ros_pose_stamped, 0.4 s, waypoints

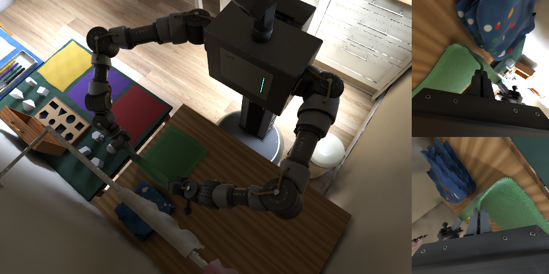R 595 -259 908, 18 69 -70, -51 -54 -66, 3. L 598 -45 908, 17 -70 -70, 50 -55 67, 3. Base. Camera 618 267 1949, -25 -28 -93, -60 79 -8
right_pose: {position: {x: 0.5948, y: -0.2592, z: 0.9080}, orientation: {x: -0.878, y: 0.282, z: 0.024, w: 0.386}}
right_gripper: {position: 0.0029}
left_pose: {position: {x: 0.5984, y: -0.0447, z: 0.9084}, orientation: {x: 0.879, y: 0.274, z: -0.025, w: 0.389}}
left_gripper: {position: 0.0031}
base: {forward: 0.0000, left: 0.0000, turn_left: 0.000}

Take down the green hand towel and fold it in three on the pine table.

right_pose: {position: {x: 0.5435, y: -0.2595, z: 0.8509}, orientation: {x: -0.877, y: 0.261, z: -0.024, w: 0.403}}
right_gripper: {position: 0.0001}
left_pose: {position: {x: 0.5473, y: -0.0447, z: 0.8514}, orientation: {x: 0.879, y: 0.253, z: 0.025, w: 0.403}}
left_gripper: {position: 0.0025}
